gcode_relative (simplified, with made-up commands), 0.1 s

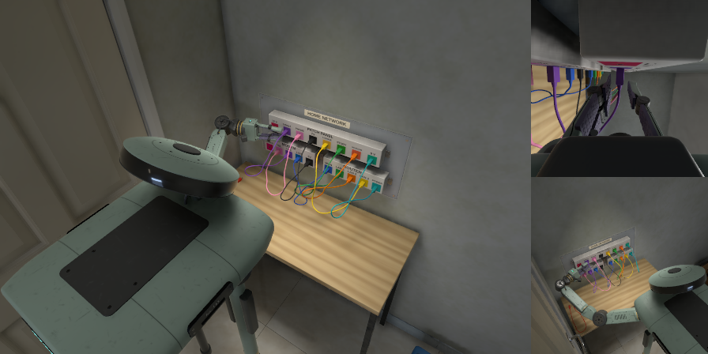R 791 221 305, 32 -95 -3, 3 -2 100, 27. Base. Camera -209 -505 1123, 59 48 -65, 59 -81 -6

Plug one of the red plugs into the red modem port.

G91 G1 X-5.3 Y5.3 Z-0.3 A0.4 B0.1 C3.8 S26.9
